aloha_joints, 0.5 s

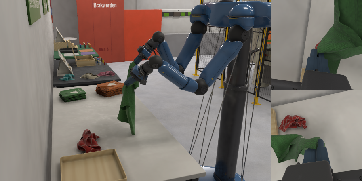R joints -27 35 112 -30 -111 12, 618 -55 460, 65 -19 -74, -14 -98 13, 6. L joints -1 31 96 33 -86 -94, 699 81 384, 55 -55 -62, -73 4 -68, 3. Torso joints 789. Base. Camera 1067 1439 800, -28 -91 -31, -96 30 0
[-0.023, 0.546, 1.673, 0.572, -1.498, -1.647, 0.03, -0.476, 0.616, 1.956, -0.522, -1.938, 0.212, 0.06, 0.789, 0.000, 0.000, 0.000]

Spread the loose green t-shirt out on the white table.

[-0.041, 0.632, 1.645, 0.495, -1.647, -1.877, 0.05, -0.528, 0.528, 2.065, -0.559, -1.947, 0.012, 0.00, 0.789, 0.000, 0.000, 0.000]
